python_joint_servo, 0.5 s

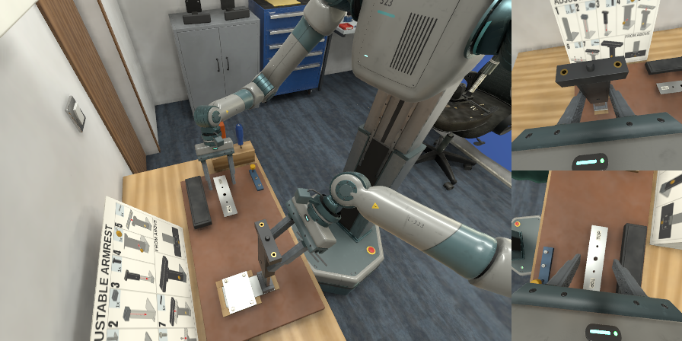R joints 18 28 -23 97 -131 89 -49, 560 -224 92, 10 34 -93, 96 -27 0, 78. L joints 52 43 -82 121 19 -69 -111, 615 145 218, 64 -18 -74, -26 -96 1, 54. Torso joints 907. Base. Camera 782 343 809, -37 -56 -74, -83 56 -1
right.servo_j([0.319, 0.492, -0.394, 1.699, -2.286, 1.554, -0.851])
right.gripper.move(0.078)
left.servo_j([0.911, 0.758, -1.428, 2.107, 0.329, -1.205, -1.940])
left.gripper.move(0.054)
torso.move(0.907)
base.move(0.000, 0.000, 0.000)

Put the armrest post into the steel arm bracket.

left.servo_j([0.783, 0.711, -1.469, 1.926, 0.166, -1.044, -1.904])
left.gripper.move(0.044)
